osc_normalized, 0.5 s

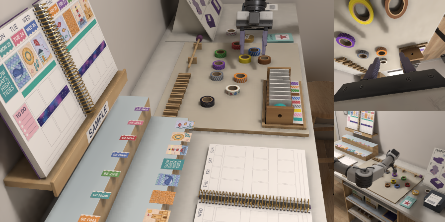R 677 -93 90, -8 52 -85, -99 -16 0, 54. Camera 442 1105 647, 35 -77 -53, -93 -37 -8

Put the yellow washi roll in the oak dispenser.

[0.240, -0.480, -0.190, 0.272, 0.054, 0.010, 0.01]
